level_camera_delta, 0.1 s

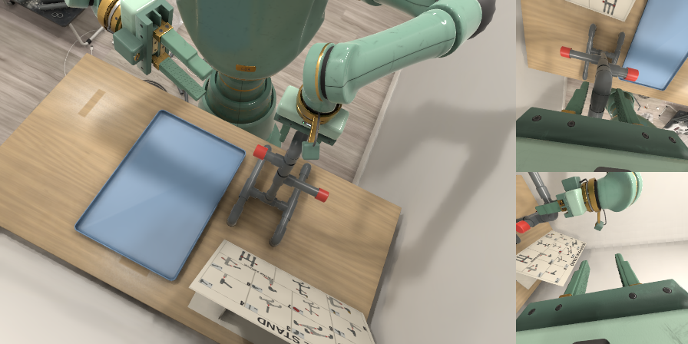R -35 392 290, 77 19 -61, 19 -98 -7, 46. L 148 562 292, 0 100 1, -91 0 40, 46. Base. Camera 921, 12 92 37, 99 -12 0

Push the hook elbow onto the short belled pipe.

R500500500 L500483500 B500500500
